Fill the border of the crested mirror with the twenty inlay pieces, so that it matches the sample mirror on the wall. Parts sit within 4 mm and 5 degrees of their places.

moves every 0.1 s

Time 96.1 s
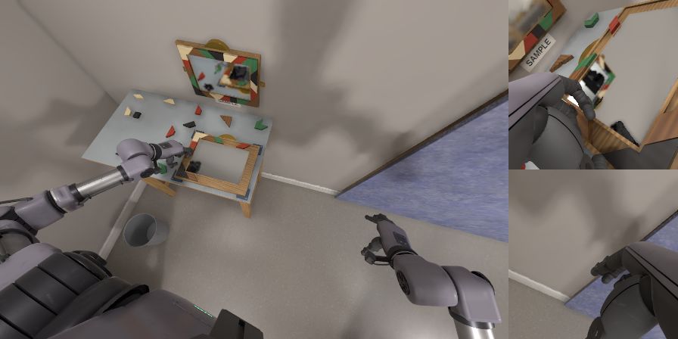C567 R592657258500600500543500590096t515488623i526605624m505606625r484606622l460602603e601617157 L416679341499600500428499430026t515482608i523425610m505457574r489460566l473462559e358602258 E525567

L487499525500529500500
L489500524500529500500
L489501524500531500500
L488502527500534500500
L487504529500535500500
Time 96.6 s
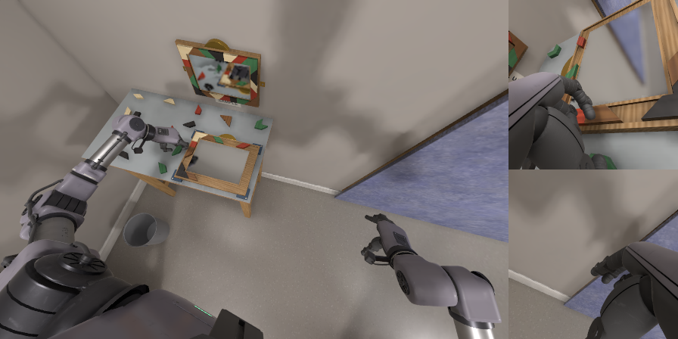C567 R592657258500600500543500590096t515488623i526605624m505606625r484606622l460602603e601617157 L409680355500600501402500480026t515482608i523425610m505457574r489460566l473462559e372615271 E525567

L488505526500533500500
L490505521499529501500
L494503512499519501500
hold
hold
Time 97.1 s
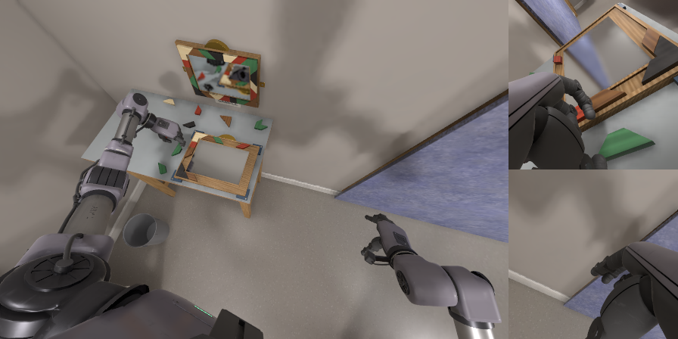C567 R592656258500600500543500590096t515488623i526605624m505606625r484606622l460602603e601617157 L406681362501600500401501515026t515482608i523425610m505457574r489460566l473462559e394620291 E525567

hold
L500501501
hold
L498500500500502502500t500502500i500498500
L494498500501507504500t500505504i500494504
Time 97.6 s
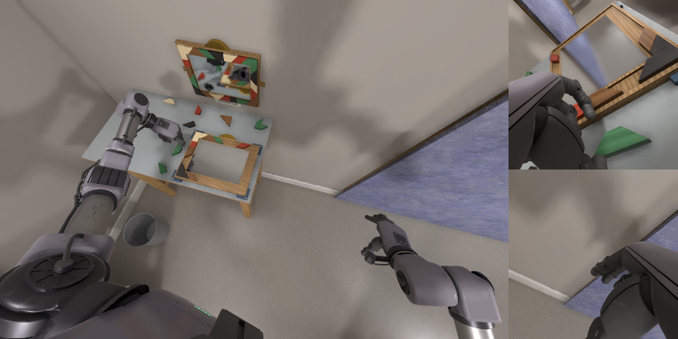C567 R592657258500600500543500590096t515488623i526605624m505606625r484606622l460602603e601617157 L406681362499600500402499517028t515483608i524424610m505457574r489460566l473462559e394620291 E525567

L492497500502512506500t500509509i500494507
L491497500502514507500t500511513i501490512
L492500500501511506500t500508511i500492511
L496506500500506504500t500504506
L499510500
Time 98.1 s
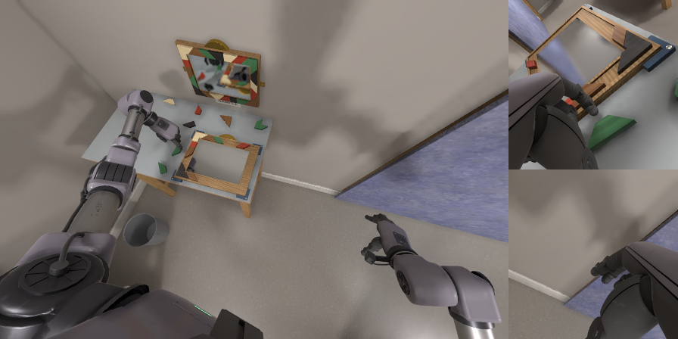C567 R592657258500600500543500590096t515488623i526605624m505606625r484606622l460602603e601617157 L402681362490599504406490534046t515495623i524412624m505457574r489460566l473462559e399620294 E525567

L500510500
L500508500t500501500
L500506500
L498504501
L493503503
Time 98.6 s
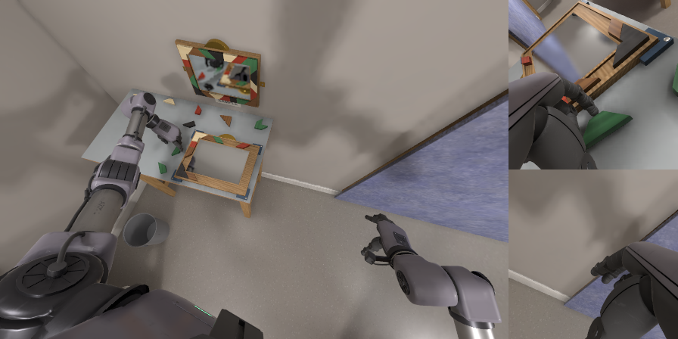C567 R592656258500600500543500590096t515488623i526605624m505606625r484606622l460602603e601617157 L401686362490599503407489534046t515495623i524412625m505457574r489460566l473462559e401619296 E525567

L491500504
L495494502
L499489500
L500487499
L500489500
